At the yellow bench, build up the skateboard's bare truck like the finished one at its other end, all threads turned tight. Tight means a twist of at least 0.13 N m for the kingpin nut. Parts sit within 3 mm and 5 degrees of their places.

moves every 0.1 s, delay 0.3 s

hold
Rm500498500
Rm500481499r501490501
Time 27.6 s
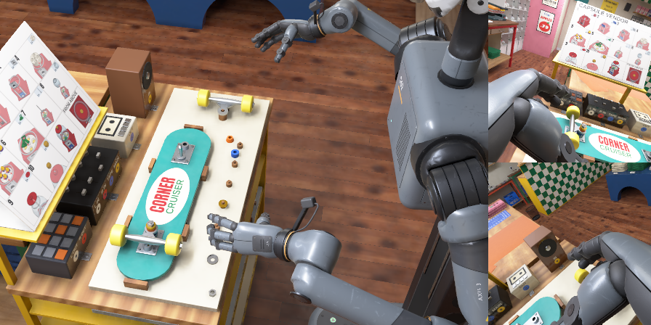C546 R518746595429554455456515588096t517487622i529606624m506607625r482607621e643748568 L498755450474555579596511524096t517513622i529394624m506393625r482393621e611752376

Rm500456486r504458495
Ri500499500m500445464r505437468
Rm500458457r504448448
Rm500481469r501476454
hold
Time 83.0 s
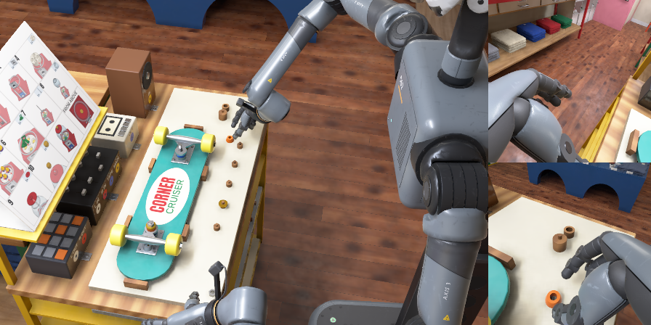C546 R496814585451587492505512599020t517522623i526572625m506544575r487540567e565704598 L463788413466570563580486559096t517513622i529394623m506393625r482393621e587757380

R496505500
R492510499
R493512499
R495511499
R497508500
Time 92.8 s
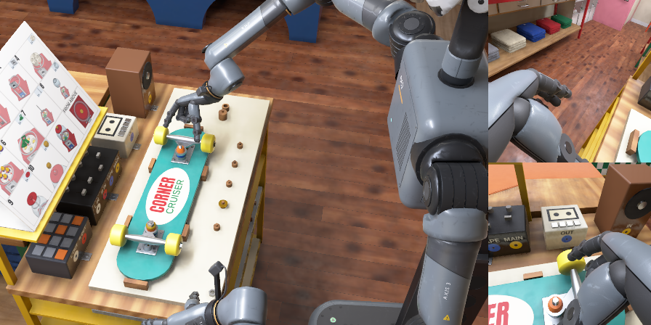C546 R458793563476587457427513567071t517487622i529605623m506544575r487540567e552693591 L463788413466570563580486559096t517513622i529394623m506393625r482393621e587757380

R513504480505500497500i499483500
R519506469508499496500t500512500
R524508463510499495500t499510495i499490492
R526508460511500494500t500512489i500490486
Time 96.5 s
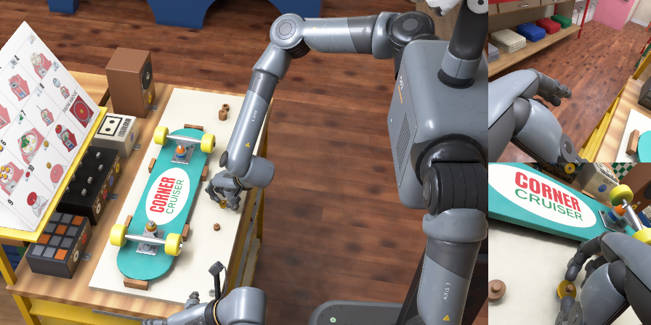C546 R487822519500600500427500569010t517527608i525562610m506544575r487540567e531712561 L463788413466570563580486559096t517513622i529394623m506393625r482393621e587757380

Rt501507497i499492496m500500497r500500497
Rm500500497r500500497
Rm500500497r500500497
hold
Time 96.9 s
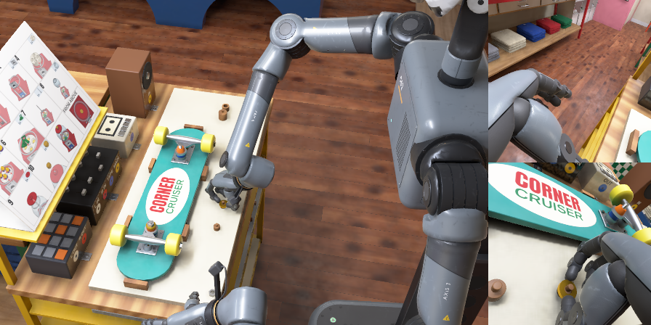C546 R487822519500600500427500569009t517527608i525563609m506544572r487540563e531712561 L463788413466570563580486559096t517513622i529394623m506393625r482393621e587757380

R500499500m500500497r500500497
R500497500
R500494500m500500497r500501498
R500490500
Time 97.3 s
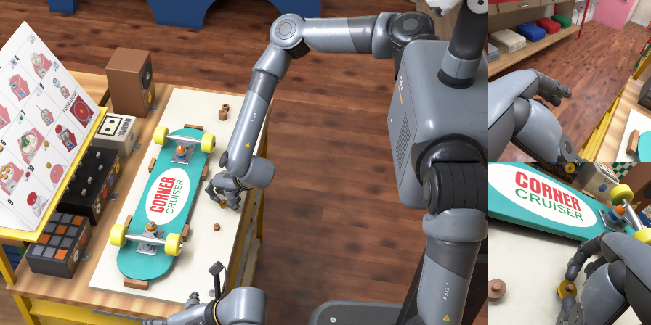C546 R487822519500600500427500569009t517527608i525562609m506544568r487540560e531712561 L463788413466570563580486559096t517513622i529394623m506393625r482393621e587757380

R500486501
R498482503t502507497m500501498r500501499
R495479508
R487478519
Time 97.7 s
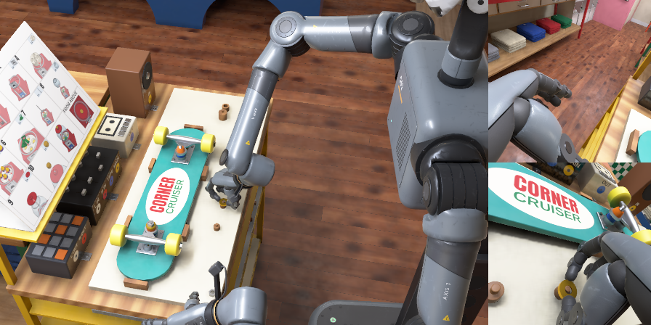C546 R487818519500600500427500569009t516527608i525562609m506544565r487541558e531709562 L463788413466570563580486559096t517513622i529394623m506393625r482393621e587757380

R479480529
R476484535
R474486538
R474487538
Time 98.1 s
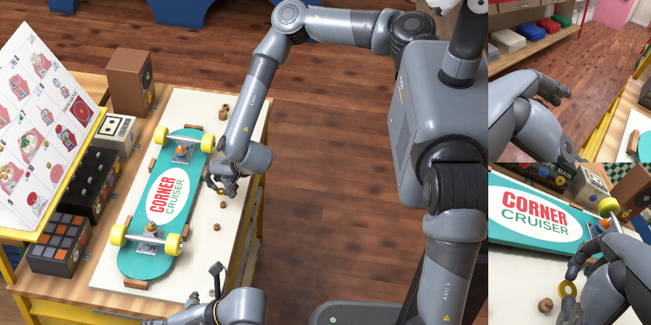C546 R483809525499600500427500569010t517527608i525562609m506545563r487542557e533702568 L463788413466570563580486559096t517513622i529394623m506393625r482393621e587757380

R474488538
R474489538
R474490537
R476493535500500500500
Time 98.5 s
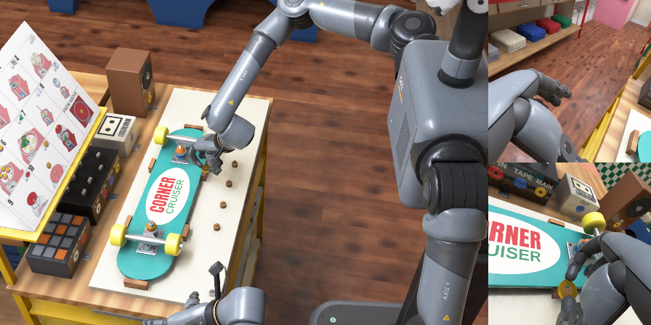C546 R472803541500600500427500569010t517527608i525562609m506545563r487542557e537697575 L463788413466570563580486559096t517513622i529394623m506393625r482393621e587757380

R478497532
R483501524
R488504517
R494504509
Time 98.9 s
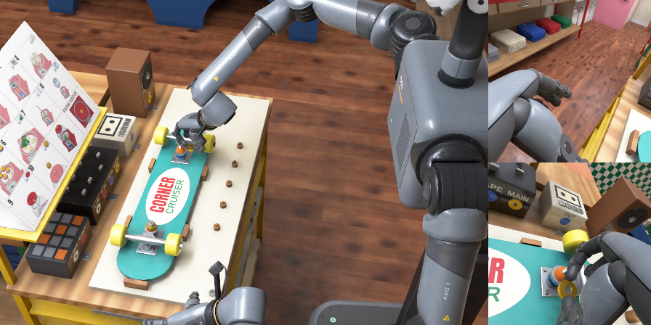C546 R462800555500600500427500569010t517527608i525562609m506545563r487542557e539696578 L463788413466570563580486559096t517513622i529394623m506393625r482393621e587757380

hold
hold
hold
hold
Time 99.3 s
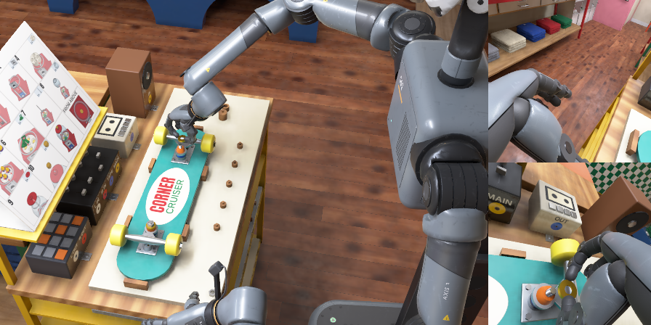C546 R457801563500600500427500569010t517527608i525562609m506545563r487542557e539699578 L463788413466570563580486559096t517513622i529394623m506393625r482393621e587757380

R498501494
R497502489
R497505490
R499506494
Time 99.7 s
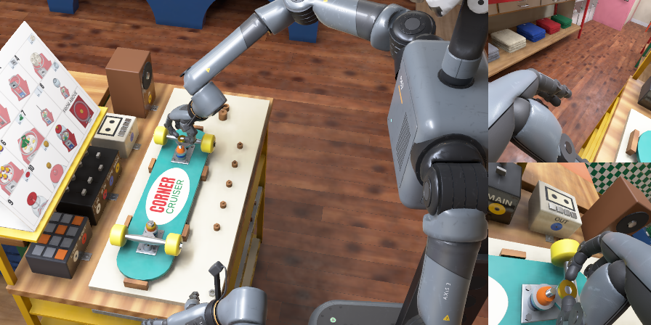C546 R457801563500600500427500569010t517527608i525562609m506545563r487542557e539699578 L463788413466570563580486559096t517513622i529394623m506393625r482393621e587757380

R500505499
R500504501
R500503502
R500502501
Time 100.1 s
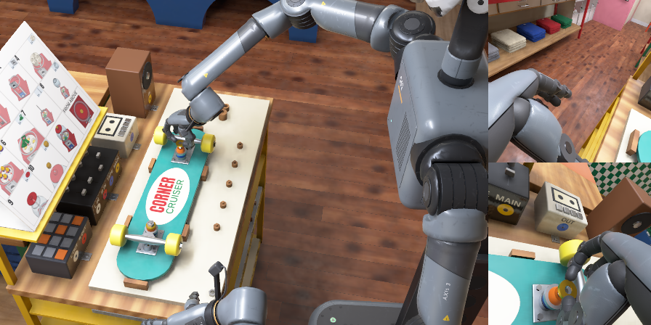C546 R456803559500600500427500569010t517527608i525562609m506545563r487542557e537700575 L463788413466570563580486559096t517513622i529394623m506393625r482393621e587757380

R500502500
R500502500
R500501500
hold
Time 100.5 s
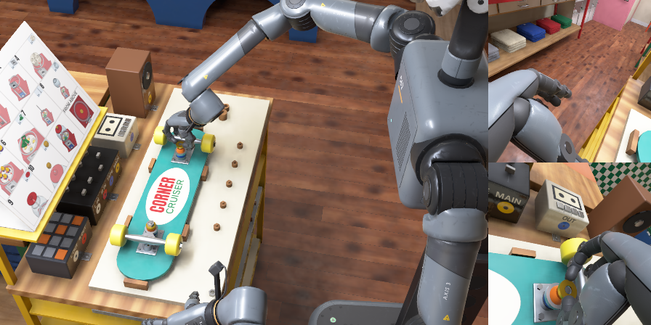C546 R456804560500600500427500569010t517527608i525562609m506545563r487542557e537701575 L463788413466570563580486559096t517513622i529394623m506393625r482393621e587757380

R500500500t503507497i499491496r500501499
hold
hold
R500503500
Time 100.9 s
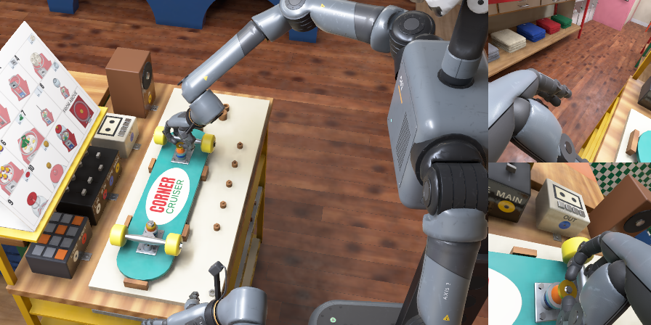C546 R456805560500600500427500569010t517527608i525562609m506545563r487542557e537702575 L463788413466570563580486559096t517513622i529394623m506393625r482393621e587757380

R500506500
R500506500
R500504499
R501502499
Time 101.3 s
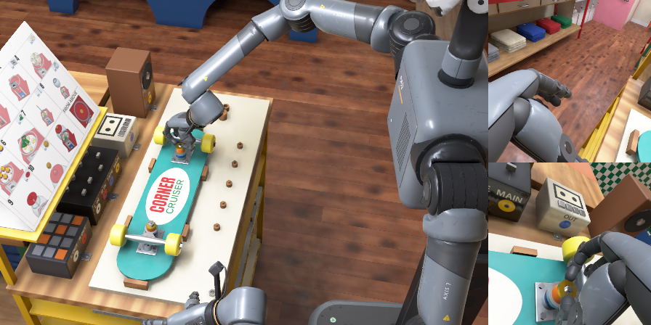C546 R456806560500600500427500569010t518527608i525562610m506545563r486543556e537703574 L463788413466570563580486559096t517513622i529394623m506393625r482393621e587757380

hold
hold
hold
R500501500t501504499i500496498
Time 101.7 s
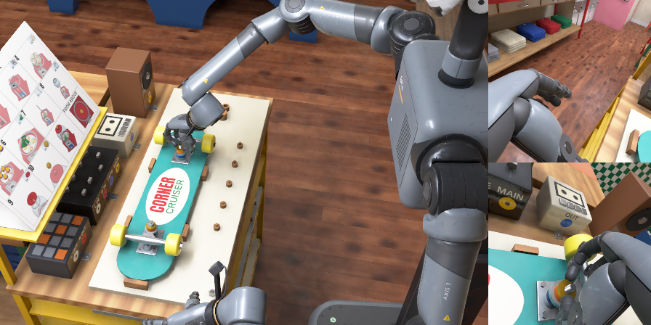C546 R456807560499600500427500569010t518527608i525562610m506545563r486543556e536703574 L464788413466570563580486559096t517513622i529394623m506393625r482393621e587757380

R500498499t500501500i500499500
R502489496t500499500i500501500
R503480489500499500500t500498500i500502500
R506480474499496500500t500496500i501505500m500500502r500499502
R510487460497493500500t500498500i501505500m500499506r500499505
R512495452496491501500m500498507r500499505
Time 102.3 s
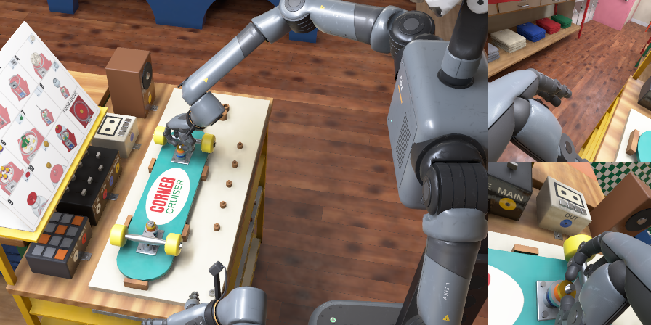C546 R456804559500600500427500569010t518527608i525563610m506545563r486543556e537700575 L463788413466570563580486559096t517513622i529394623m506393625r482393621e587757380

R512501451496491501500i500501499m500499507r500499505
R512503450497491500500m500500505r500499505
R512504450497492500500m500501504r500499505
R512504449496492500500
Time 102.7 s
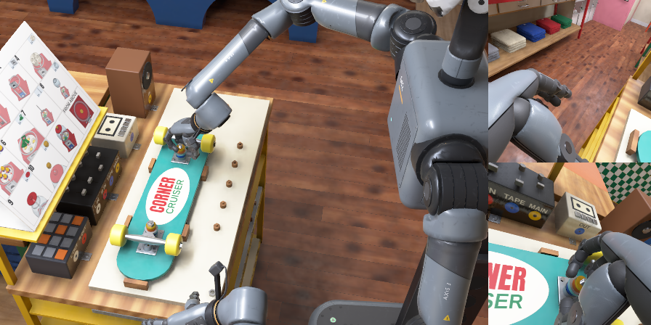C546 R460799544499600496421501562015t518525608i526568610m506543569r487542560e536698574 L464788413466570563580486559096t517513622i529394623m506393625r482393621e587757380

R512503450496492500500
R513503450497491501500
R512504451497491501500
R512504451496492501500e490505476
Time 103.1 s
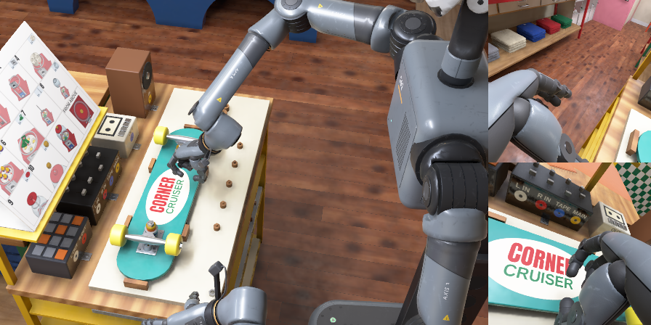C546 R465801519499600490413504550015t518525608i526568609m506544574r487541566e532700567 L463788413466570563580486559096t517513622i529394623m506393625r482393621e587757380

R512504450496492500500e491505476
R512504450497492500500
R512504451497492501500
R512503450496491501500
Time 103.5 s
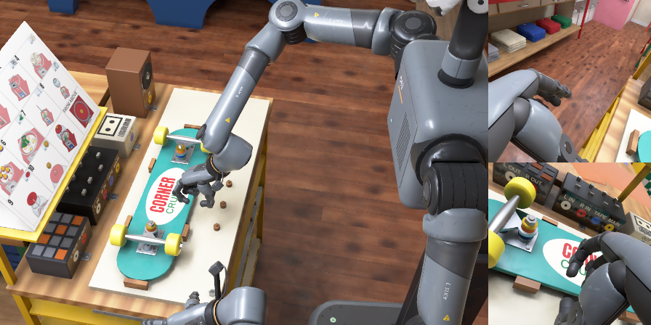C546 R471803497500599485408505538015t518525608i526568609m506544574r487541566e528702557 L463788413466570563580486559096t517513622i529394623m506393625r482393621e587757380

R512504450496491500500
R512507451496491501500
R511511452496491501500
R509518459496491501500
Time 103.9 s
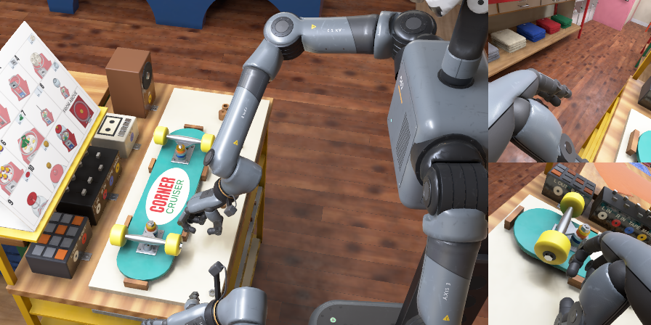C546 R475804478501598481404506527015t518525608i526568609m506544574r487541566e526706549 L463788413466570563580486559096t517513622i529394623m506393625r482393621e587757380

R507523468497493501500
R504525480498495500500
R501522491498497500500
R500513498
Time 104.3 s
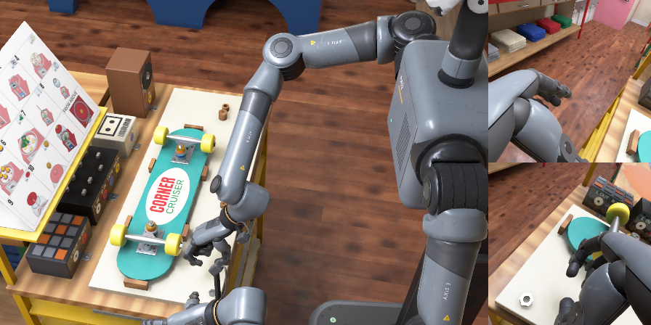C546 R480809457503597477401507514015t518525608i526568609m506544574r487541566e525712536 L463788413466570563580486559096t517513622i529394623m506393625r482393621e587757380

hold
hold
hold
R501501499
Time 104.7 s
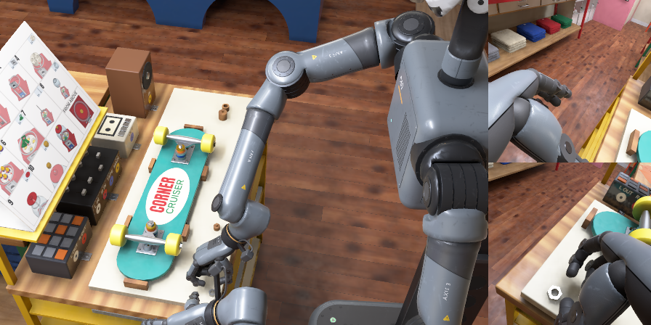C546 R481818451505597474401507508015t518525608i526568609m506544574r487541566e527719531 L463788413466570563580486559096t517513622i529394623m506393625r482393621e587757380

R501503498
R501504497
R500504497
R500504497500499500500
R501504497
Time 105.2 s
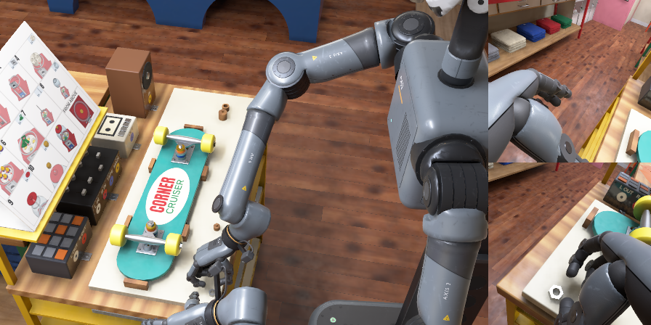C546 R481819451504597474401507508015t518525608i526568609m506544574r487541566e528720530 L463788413466570563580486559096t517513622i529394623m506393625r482393621e587757380

R501505498
R500505498
R500505498
R500505499
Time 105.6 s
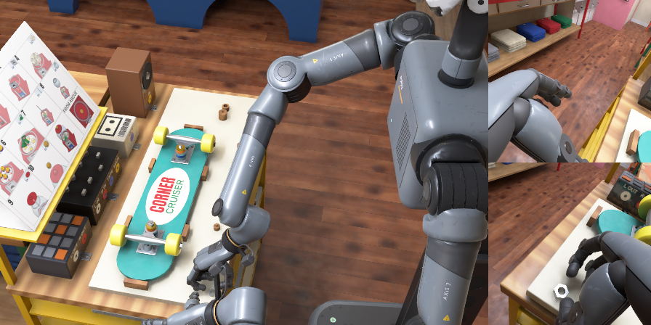C546 R481821450505597474401507508015t518525608i526568609m506544574r487541566e528721528 L463788413466570563580486559096t517513622i529394623m506393625r482393621e587757380

R501505499
R501503499
R500502500
R499502501
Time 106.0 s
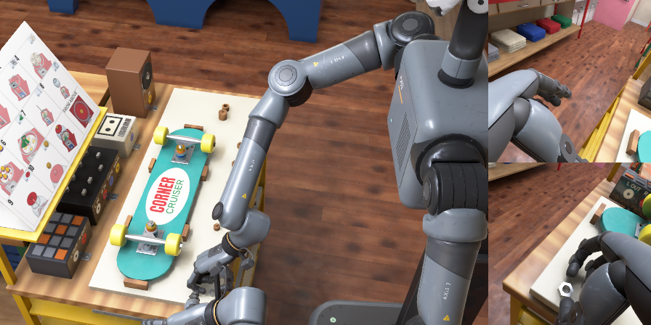C546 R481823449505597474401507508015t518525608i526568609m506544574r487541566e529722527 L463788413466570563580486559096t517513622i529394623m506393625r482393621e587757380

R500502500
R500502500
R500503500t500500499
R500500500
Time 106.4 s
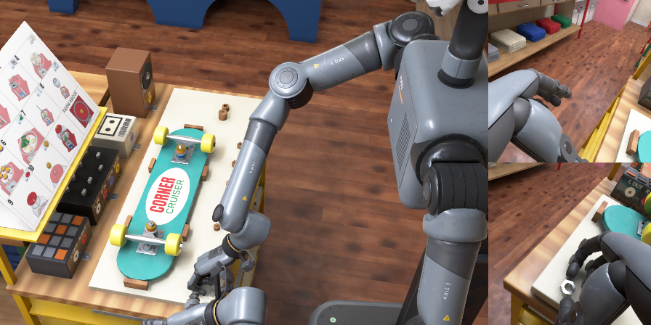C546 R481824449505597474401507508015t518525608i526568609m506544574r487541566e529723526 L463788413466570563580486559096t517513622i529394623m506393625r482393621e587757380

Rt499501500i500500501
hold
hold
hold
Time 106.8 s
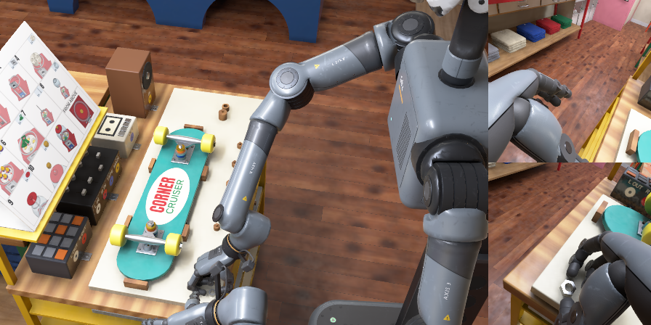C546 R481824449504597474401507508015t518524607i526568608m506544574r487541566e529723526 L464788413466570563580486559096t517513622i529394623m506393625r482393621e587757380

hold
Rt501504500i500496500
Rt501505500i500495500
hold
Ri500495500
R501500500i500495500
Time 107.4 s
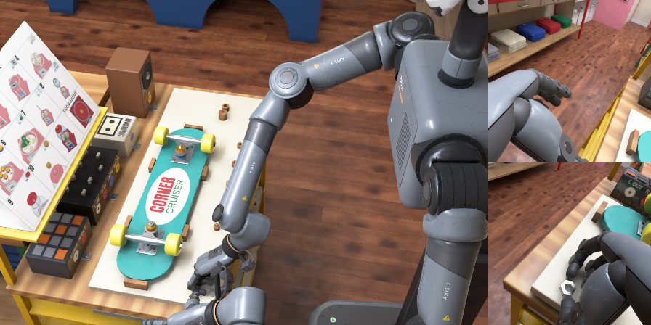C546 R481824449505597474401507508013t517526608i526567609m506544574r487541566e529723526 L463788413466570563580486559096t517513622i529394623m506393625r482393621e587757380

Rt500501500i500495500
Rt500498500i500499500
Rt500501499i500498499m500500499
Rt500503498i500497498m500500497r500500497
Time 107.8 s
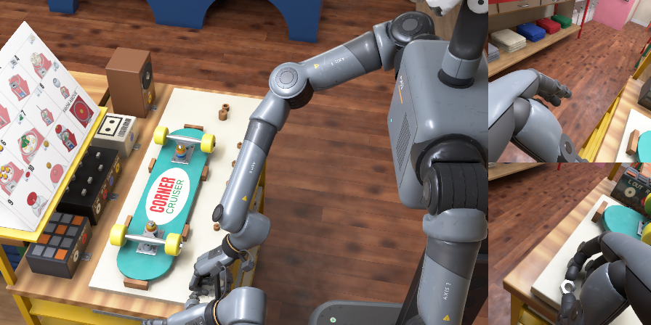C546 R481824449505597474401507508006t518530608i525561609m506544574r487541566e529723526 L463788413466570563580486559096t517513622i529394623m506393625r482393621e587757380

hold
Rt501505498i500496498m500500497r500500497
Rt501503499i500497499m500500497r500500497
Rt501502500i500498499m500500497
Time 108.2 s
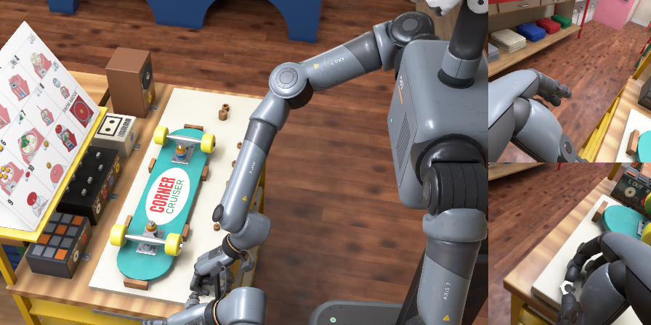C546 R482824449505597474401507508005t517530607i525559609m506544573r487541566e529723526 L463788413466570563580486559096t517513622i529394623m506393625r482393621e587757380

Rt500501500m500500497r500500497
Rr500501499
hold
hold
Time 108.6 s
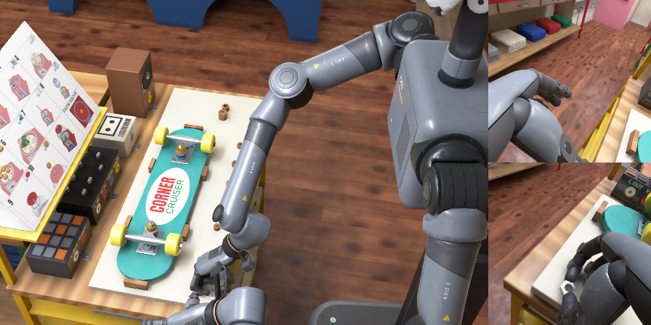C546 R482824449505597474401507508005t518530607i525559609m506544569r487541561e529723526 L463788413466570563580486559096t517513622i529394623m506393625r482393621e587757380

R500495500
R500489501
R500480502
R500474506m500500501
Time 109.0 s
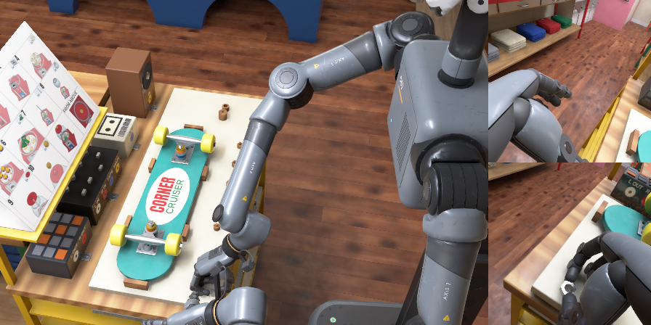C546 R482824449505597474401507508005t517530607i525559609m506544568r487542560e529723526 L463788413466570563580486559096t517513622i529394623m506393625r482393621e587757380

R496471520500502500500
R493472535500503500500
R490479545500504500500t501503499i500497499
R489488551500505500500m500500499r500500499
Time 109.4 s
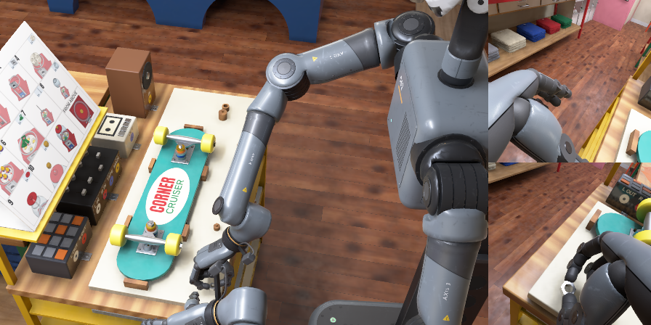C546 R481815451504597474401507508005t517530607i525559609m506544568r487542561e526715533 L463788413466570563580486559096t517513622i529394623m506393625r482393621e587757380

R490494552500505500500t501504499i500496499m500500498
R490495551500504499500t501502500i500498499
R489495551500504499500m500500499
R489495552501505500500m500500501r500500501
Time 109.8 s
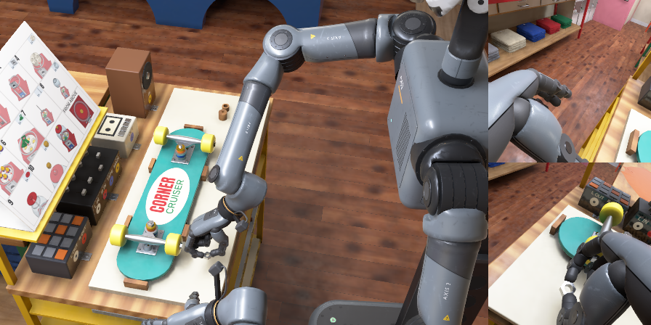C546 R477807471502597474401506515005t517530607i525559609m506544568r487542560e526707550 L463788413466570563580486559096t517513622i529394623m506393625r482393621e587757380

R489495552501505500500t500502499m500500502
R489494551500504500500
R489494552500504500500
R489495552500505500500
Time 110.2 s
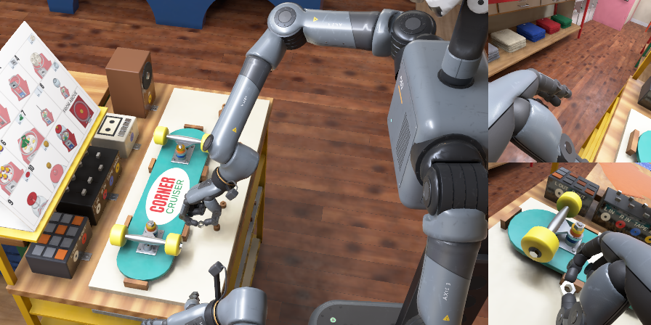C546 R473805490501597474402506521005t518530608i525559609m506544567r487542560e529703561 L463788413466570563580486559096t517513622i529394623m506393625r482393621e587757380

R489495552500505500500
R489495552500505500500
R489495552500505500500
R490495551500504499500
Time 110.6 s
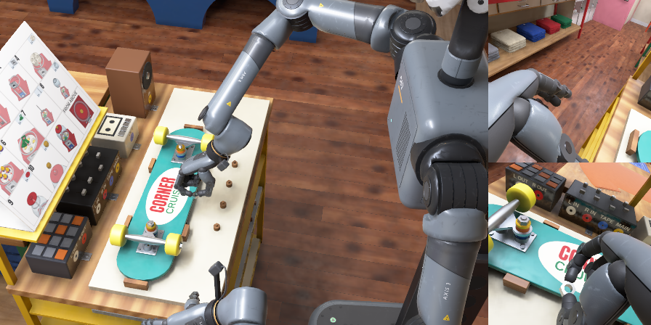C546 R467802516498597474404506528005t517530607i525559609m506544568r487542561e537698575 L463788413466570563580486559096t517513622i529394623m506393625r482393621e587757380

R489495551500504500500
R489496551500505500500
R490498548500505500500e507496507
R491501543500505500500e505500505
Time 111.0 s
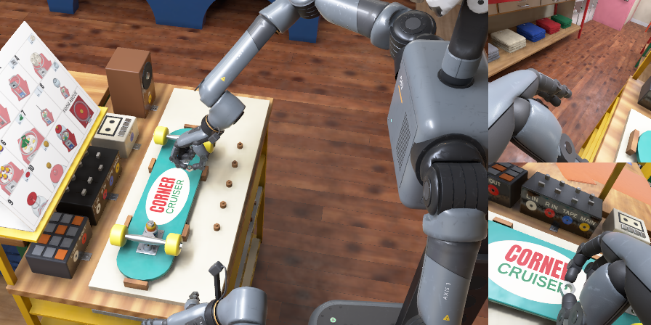C546 R462800538497597474406506534005t517530607i525559609m506544568r487542561e543695582 L463788413466570563580486559096t517513622i529394623m506393625r482393621e587757380

R492504534500504500500
R495506525500503500500
R497504513
hold
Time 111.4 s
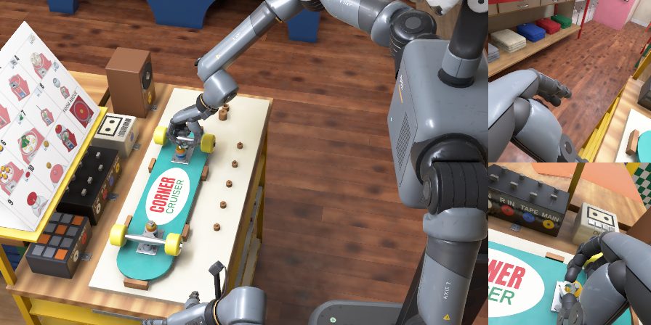C546 R458799557495597475409506541005t517530607i525559609m506544568r487542561e545694585 L463788413466570563580486559096t517513622i529394623m506393625r482393621e587757380

hold
hold
hold
hold
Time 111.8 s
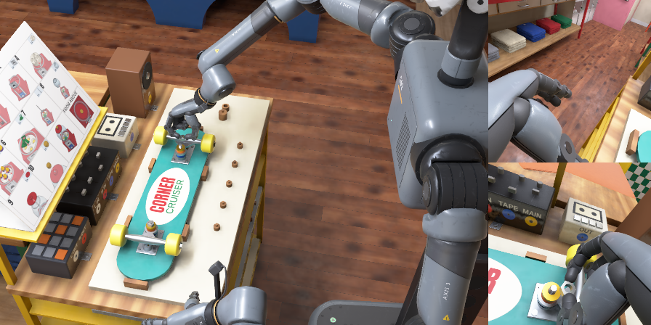C546 R457801564494597475410506543005t517530607i525559609m506544568r487542561e546696586 L463788413466570563580486559096t517513622i529394623m506393625r482393621e587757380

R500500498
R499501496500500499500
R498501495
R497501495500500498500
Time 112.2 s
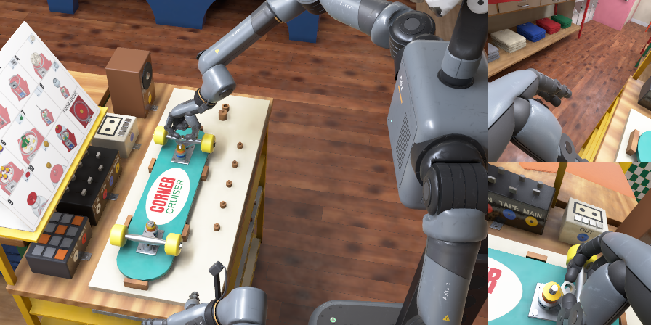C546 R457801563494597475410506543005t517530607i525559609m506544568r487542561e546696585 L463788413466570563580486559096t517513622i529394623m506393625r482393621e587757380

R497501496
R498502497500500499500
R499503497
R500503498
